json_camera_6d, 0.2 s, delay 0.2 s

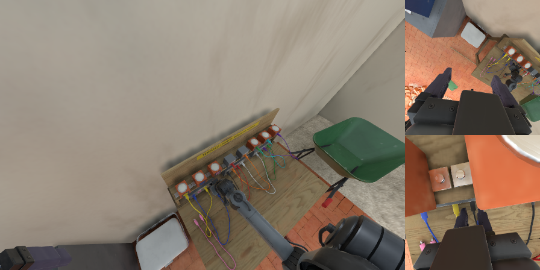R 70 328 863, -21 32 92, 84 -43 34, 25. L -265 239 198, 0 61 79, 53 -67 52, 94. Base. Camera 955, 0 -62 -79
{"right": {"position": [0.070, 0.328, 0.863], "rotation": [-0.507, -0.843, 0.180, 0.837, -0.432, 0.336], "gripper": 0.025}, "left": {"position": [-0.265, 0.239, 0.198], "rotation": [-0.849, -0.418, 0.322, 0.528, -0.672, 0.519], "gripper": 0.094}, "base": [0.000, 0.000, 0.000]}

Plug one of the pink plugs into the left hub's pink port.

{"right": {"position": [0.077, 0.342, 0.776], "rotation": [-0.532, -0.830, 0.165, 0.818, -0.455, 0.351], "gripper": 0.025}, "left": {"position": [-0.265, 0.239, 0.197], "rotation": [-0.849, -0.418, 0.322, 0.528, -0.672, 0.519], "gripper": 0.094}, "base": [0.000, 0.000, 0.000]}
